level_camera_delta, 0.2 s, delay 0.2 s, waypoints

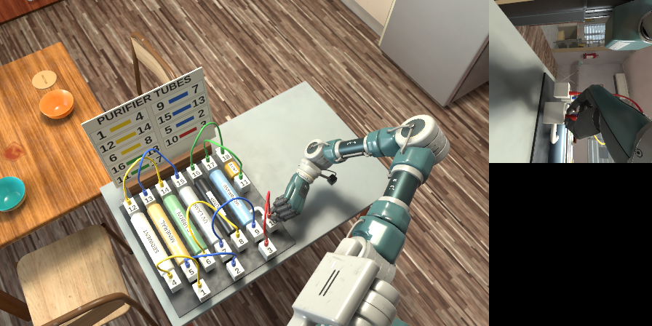R 80 1227 538, -76 63 -17, 4 -22 -98, 0, tips 13 38 122, 16 60 125, 6 43 69, -10 41 62, -21 39 56. Base. Camera 2092, 0 87 50, 100 1 0

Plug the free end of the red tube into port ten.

R499499500503500500515t503487503i499506500m500501505r500500503l500500502 B500500500
